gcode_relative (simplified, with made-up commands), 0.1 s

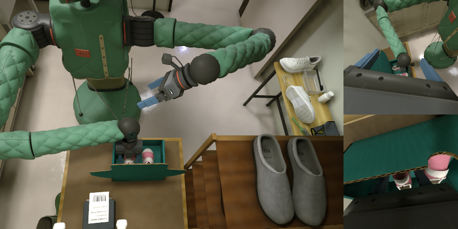R 641 146 49, 40 -3 -91, 8 100 0, 66. L 531 217 460, 0 -76 -65, -82 38 -43, 110. Base. Camera 910 151 1133, -40 18 -90, 13 98 14

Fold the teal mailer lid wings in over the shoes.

T1 G91 G1 X-0.8 Y-0.3 Z6.2
